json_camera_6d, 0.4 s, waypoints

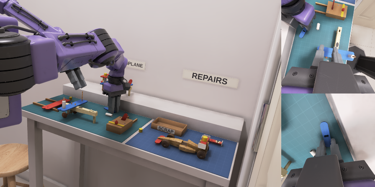R -120 71 1099, -10 95 29, 68 -15 72, 17. L -245 -33 1011, 43 90 2, -41 22 -88, 24. Base. Camera 409, 10 -95 -29
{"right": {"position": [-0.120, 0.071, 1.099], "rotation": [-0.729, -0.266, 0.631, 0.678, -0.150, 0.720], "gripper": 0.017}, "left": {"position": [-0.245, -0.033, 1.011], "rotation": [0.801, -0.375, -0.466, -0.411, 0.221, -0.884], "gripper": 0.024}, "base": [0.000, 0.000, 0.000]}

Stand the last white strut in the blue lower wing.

{"right": {"position": [-0.129, 0.043, 1.063], "rotation": [-0.516, -0.329, 0.791, 0.847, -0.057, 0.529], "gripper": 0.001}, "left": {"position": [-0.245, -0.033, 1.011], "rotation": [0.802, -0.375, -0.466, -0.411, 0.221, -0.884], "gripper": 0.024}, "base": [0.000, 0.000, 0.000]}
